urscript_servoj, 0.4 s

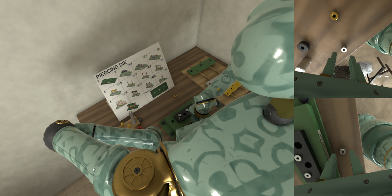R joints 80 22 -116 122 -145 86 -22, 278 -72 45, 1 0 -100, -97 -26 -1, 30. L joints 81 44 -129 142 81 -91 88, 178 218 49, -15 15 -98, -71 -70 0, 30. Torso joints 389. Base. Camera -12 215 779, 60 -12 -79, -33 -94 -12
servoj([1.3983, 0.3884, -2.0240, 2.1377, -2.5343, 1.5079, -0.3817]) # right
rq_move(184) # right
servoj([1.4076, 0.7758, -2.2506, 2.4705, 1.4224, -1.5964, 1.5289]) # left
rq_move(187) # left
set_torso([0.389])
set_base([0.000, 0.000, 0.0000])

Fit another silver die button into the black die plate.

servoj([1.3482, 0.3848, -2.0449, 2.0794, -2.5579, 1.4620, -0.3896]) # right
servoj([1.4076, 0.7767, -2.2507, 2.4707, 1.4219, -1.5962, 1.5282]) # left
set_base([0.000, 0.000, 0.0001])
